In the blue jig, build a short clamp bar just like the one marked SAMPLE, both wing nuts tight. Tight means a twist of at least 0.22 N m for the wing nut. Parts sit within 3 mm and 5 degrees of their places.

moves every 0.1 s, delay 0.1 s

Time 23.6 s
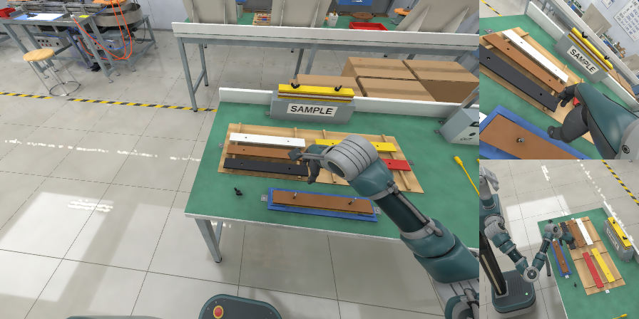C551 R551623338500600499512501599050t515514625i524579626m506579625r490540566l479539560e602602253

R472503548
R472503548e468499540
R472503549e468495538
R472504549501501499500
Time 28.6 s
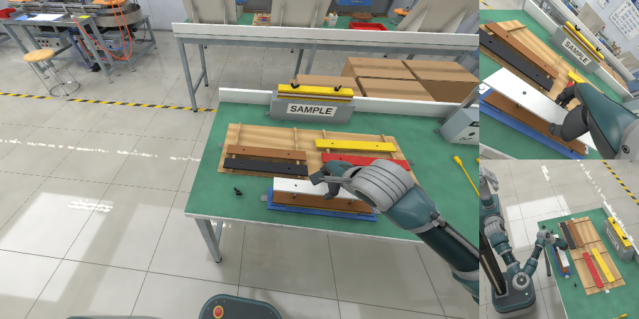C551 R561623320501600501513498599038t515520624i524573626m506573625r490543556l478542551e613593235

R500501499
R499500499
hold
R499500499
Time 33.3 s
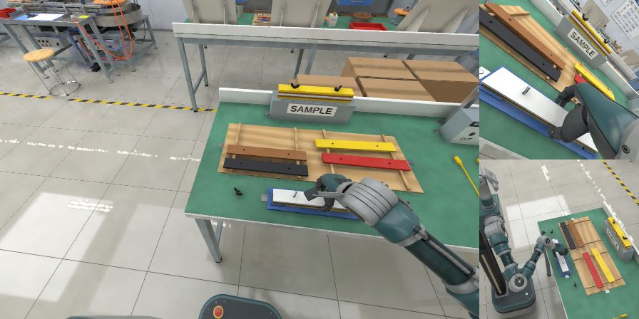C551 R562635318503600501513499599050t515514625i524579626m506579626r490540564l478539559e611596231

R498479501
R491471509500500501500
R483470518
R475480530
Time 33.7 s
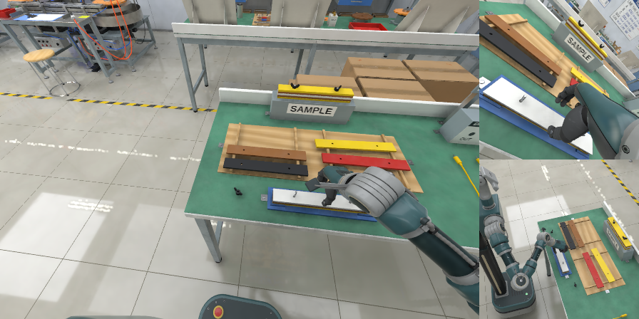C551 R560626321502600501513499599050t515514625i523579626m506579626r490540566l478539560e611596235

R469494538
R466502542
R465504542e468512546
R465504542
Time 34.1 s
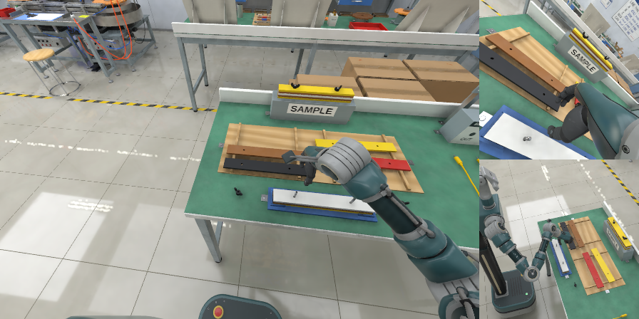C551 R548624336501600500513500599050t515514625i523579626m506579626r490540566l478539560e600604254

R466503542
R466503542
R467504541
R467505540
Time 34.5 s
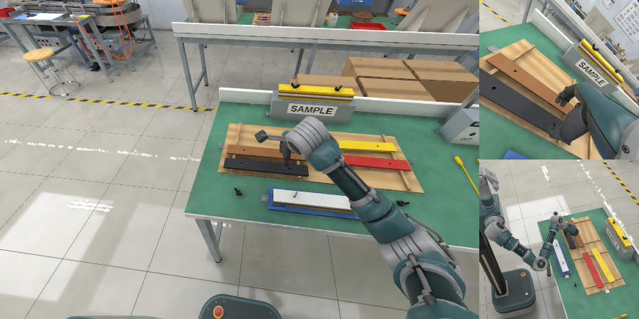C551 R535625354502600500513500599050t515514625i523579626m506579626r490540566l478539560e586606271

R470506537501500501500
R478510527
R487512516
R495509506
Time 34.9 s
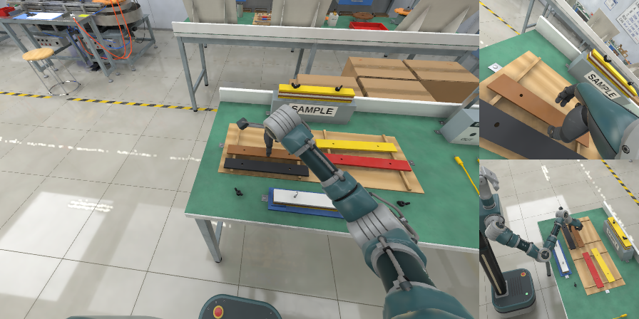C551 R524629367501600499513500599050t515514625i523579626m506579626r490540566l478539560e573605282

hold
hold
hold
R500506500
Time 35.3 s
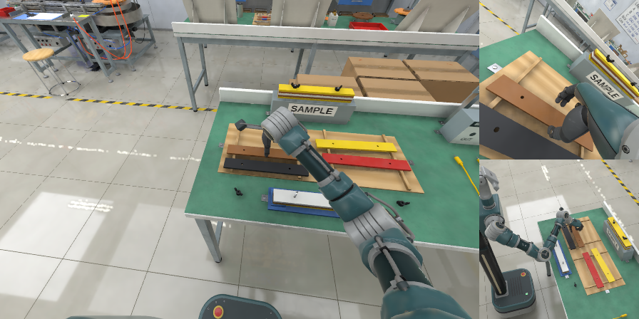C551 R524630368501600500513500599050t515514625i523579626m506579626r490540566l478539560e571605283

R501513501
R501517500
R500515499
R499509499
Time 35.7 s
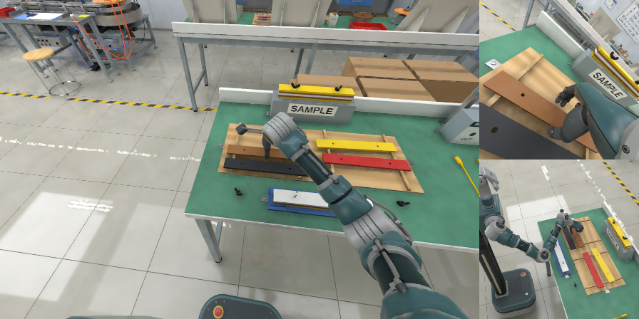C551 R524636369501600500513500599050t515514625i523579626m506579626r490540566l478539560e571607282

hold
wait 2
Rt500506500i500494500m500494500
Rt500511500i500489500m500488500
Rt500512500i500487500m500487500
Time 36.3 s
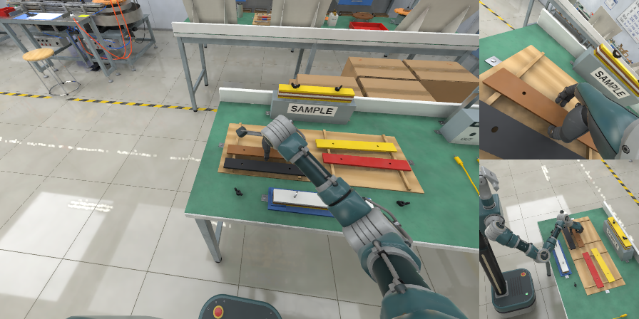C551 R524637369501600500513500599047t515516625i523578626m506578626r490540566l478539560e571608281

R499500499t501504499i500498499m500498499
Rt502517496i499495498m499495497r500501498l501500498
Rt503528492i499491497m499491495r500500497
R500495498t503529492i499488497m499488495r500500497l501500497
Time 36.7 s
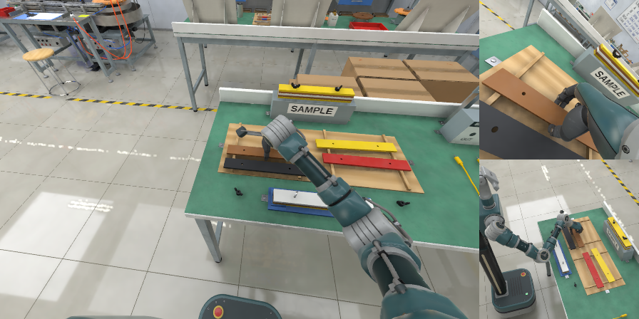C551 R524637369501600500513500599040t515518625i524573625m506573626r490540565l479539559e571608281

R501486497t502529492i498484497m500484495r500500497
R506479490i498484496r500500497l501500497e511493499
R515478478r500500497e522495491
R523481468m499485495r500500497l500500498e530498481
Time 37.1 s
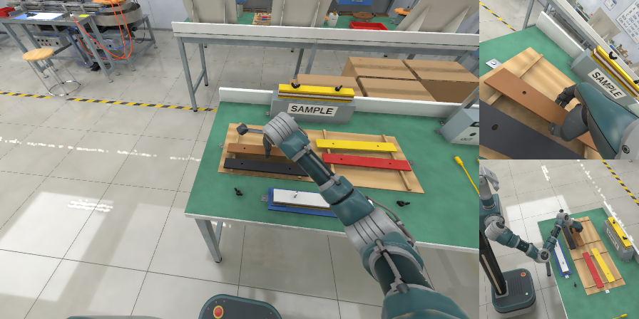C551 R525633367500600500513500599038t515520624i523573625m507573625r490540561l479539556e573607281

R528485462r500501497l500500498
R529487460
R529488459r500501498l500501498
R529488459
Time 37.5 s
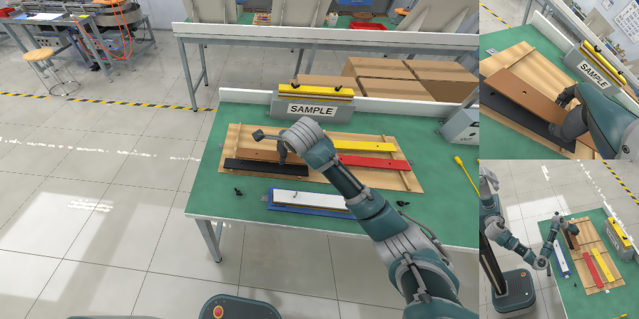C551 R536626353500600501513499599038t515520624i523573625m506573625r490541558l479539553e586606271

R530489458
R530491458r499501499l500501499
R530494458
R529496460
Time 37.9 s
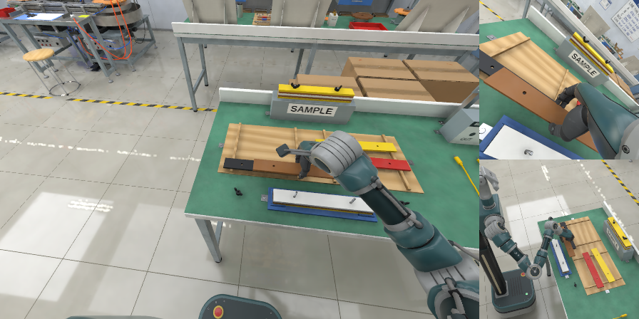C551 R548622336501600501513499599038t515520624i523573625m506573625r490541557l479541552e599604256

R529499461
R523502468e526475458
R515507478
R507508488
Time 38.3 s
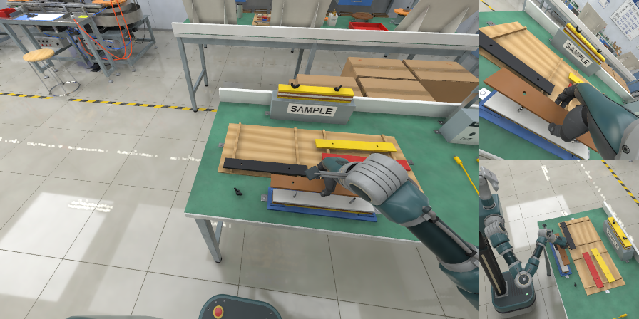C551 R560622321501600501513499599038t515520624i523573625m506573625r490542556l478541551e611596238

hold
hold
hold
R500502499499500500500
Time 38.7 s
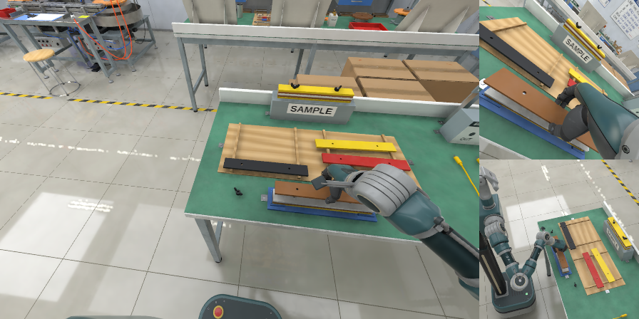C551 R562624318501600501513499599038t515520624i523573625m506573625r490542556l478541551e613593233

R501505499
R500506500496500501500
R499504500496500501500
R499502500502500500500
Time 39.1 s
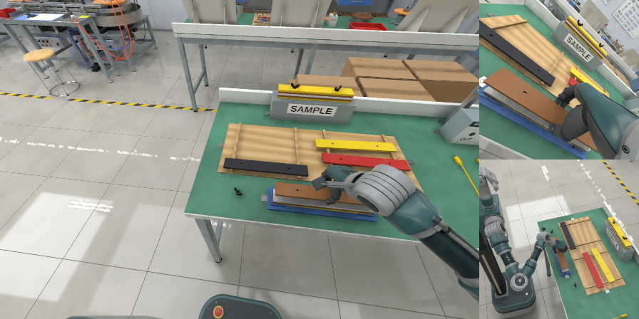C551 R562626318500600498513502599038t515520624i523573625m506573625r490542556l478541551e613593234

R500502498508500498500
R499501497505500499500
R499502499499500500500
R498501501497500500500
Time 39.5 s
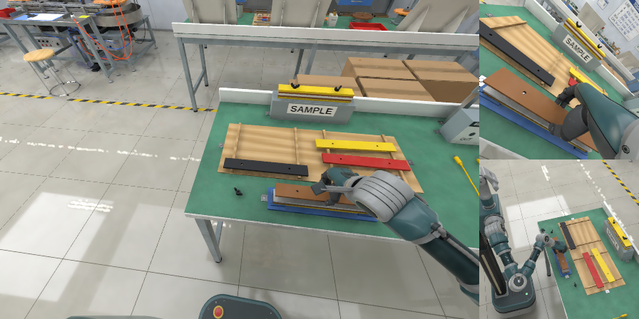C551 R563627318501600503512497599038t515520624i523573625m506573625r490542556l478541551e613593231

R498500500498500500500
R499499499
hold
R499500499
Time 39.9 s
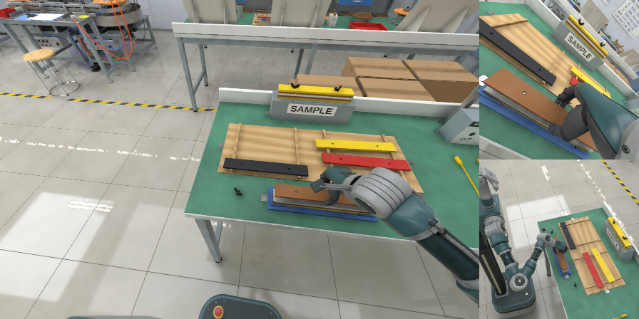C551 R562627318500600500512500599038t515520624i523573625m506573625r490542556l478541551e613594232

R499504499t501530491i499486497r500501499l500501499
R499509500499500499500
R498508500497500499500
R498504500496500500500
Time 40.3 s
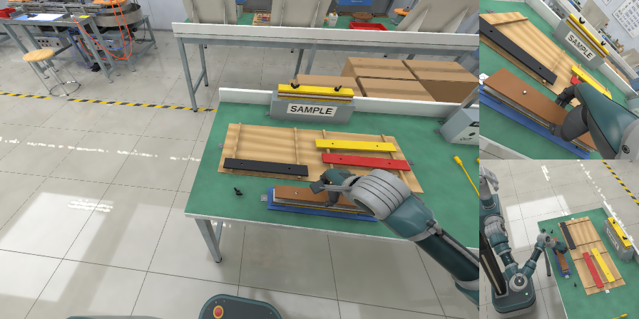C551 R563629318501600499512501599038t514520624i524573625m506573625r490543556l478542551e612594232

R499502499502500500500
R500502498508500499500
R500504498505500499500
R499506499499499500500
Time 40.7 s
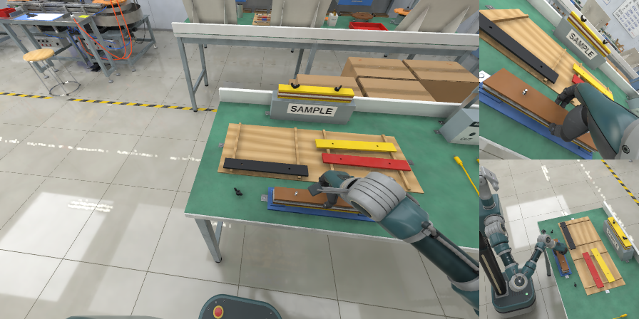C551 R563631318501600501513499599038t514520624i524573625m506573625r490543555l478542551e612595231

R499505501497499500500
hold
hold
Rt502523495i499489498m500489497
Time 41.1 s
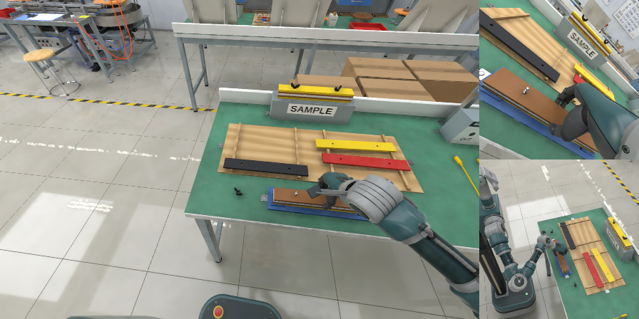C551 R563633318501600500512500599038t514520624i524573625m506573625r490543555l478542551e612595231

Rt500508499i500496499m500496499
R499499499t500499500i500501500m500501500
Rt500499500m500501500
Rt500499500i500502500m500502500
Rt500498500i500502500m500502500
Rt500495500i500506500m500505500r500499502l500499501
Ri500504500m500504500r500497503l501497503
